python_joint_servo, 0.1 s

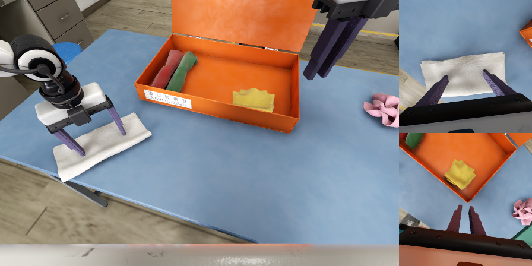R joints 129 43 -119 93 -62 88 27, 476 -250 212, 0 0 -100, 26 -97 0, 22. L joints 115 51 -133 109 -82 64 86, 430 277 14, 0 0 -100, 58 -82 0, 108. Torso joints 302. Base. Head 0 55. Camera 142 -1 460, 57 0 -82, 0 -100 0
right.servo_j([2.254, 0.742, -2.083, 1.616, -1.088, 1.544, 0.477])
right.gripper.move(0.022)
left.servo_j([2.014, 0.892, -2.321, 1.910, -1.426, 1.112, 1.498])
left.gripper.move(0.108)
torso.move(0.302)
base.move(0.000, 0.000, 0.000)
head.move(-0.001, 0.959)

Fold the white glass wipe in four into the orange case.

right.servo_j([2.254, 0.740, -2.083, 1.615, -1.088, 1.545, 0.477])
left.servo_j([2.021, 0.935, -2.337, 1.911, -1.438, 1.117, 1.522])
